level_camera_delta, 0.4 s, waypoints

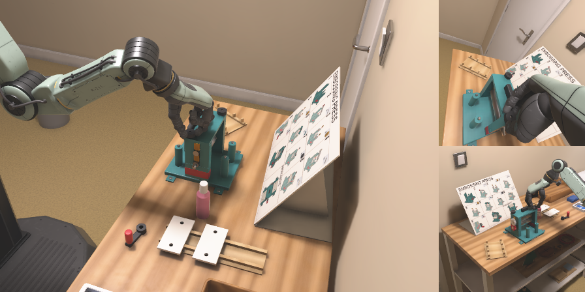R -45 607 851, 0 100 1, 88 0 48, 14, tips 13 36 147, 33 65 149, 10 74 150, -13 50 70. Camera 774, 3 61 79, 100 -5 0

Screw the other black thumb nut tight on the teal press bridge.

R501500497499573500487t515534487i495486494m497479489r500502498
